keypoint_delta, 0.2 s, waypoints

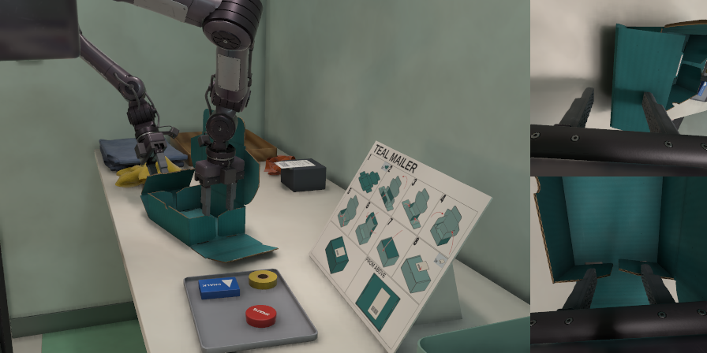R -108 453 1316, -6 99 9, 79 -1 61, 57. L -285 453 1550, 34 79 -51, 44 -61 -66, 62. Base. Camera 535, 0 27 96, 100 -1 0

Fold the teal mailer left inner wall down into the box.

R502509498495500496503501501 L519501471505491494503501497 B500500500
